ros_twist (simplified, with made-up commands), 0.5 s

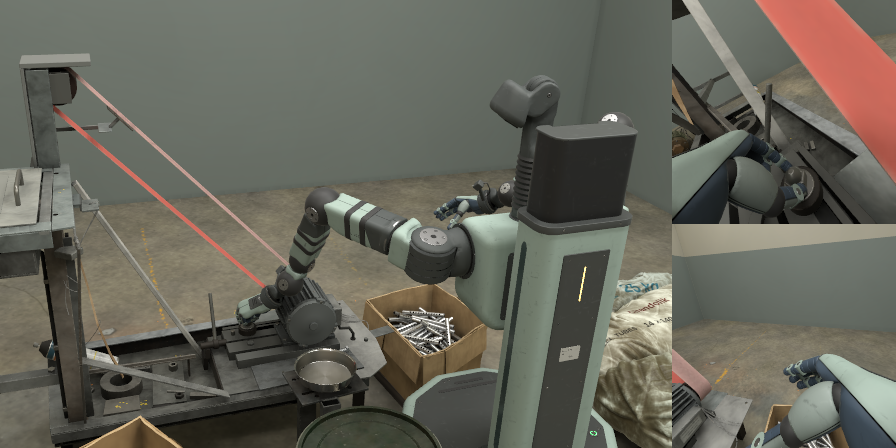R 453 -18 344, 7 76 -65, 99 -10 -1, 81, tips 13 -10 103, 18 89 104, 3 90 105, -11 90 102. L 532 518 67, 44 -1 -90, -5 -100 -2, 10, tips 14 -25 104, 13 -56 106, 5 -38 53, -9 -37 47. Camera -1194 868 1130, 87 -30 -40, -32 -95 3

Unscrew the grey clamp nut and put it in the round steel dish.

right_twist: {linear: {x: 0.000, y: 0.000, z: 0.000}, angular: {x: 0.00, y: 0.00, z: 0.00}}
right_gripper: {position: 0.081}
right_thumb: {thumb_x: 0.000, thumb_y: 0.000, thumb_z: 0.000}
right_index: {index_x: 0.000, index_y: 0.000, index_z: 0.000}
right_middle: {middle_x: 0.000, middle_y: 0.000, middle_z: 0.000}
right_ring: {ring_x: 0.000, ring_y: 0.000, ring_z: 0.000}
left_twist: {linear: {x: 0.000, y: 0.002, z: 0.001}, angular: {x: 0.05, y: 0.22, z: -0.65}}
left_gripper: {position: 0.014}
left_thumb: {thumb_x: 0.000, thumb_y: 0.017, thumb_z: 0.002}
left_index: {index_x: -0.002, index_y: -0.019, index_z: 0.003}
left_middle: {middle_x: 0.000, middle_y: 0.000, middle_z: 0.000}
left_ring: {ring_x: 0.000, ring_y: 0.000, ring_z: 0.000}
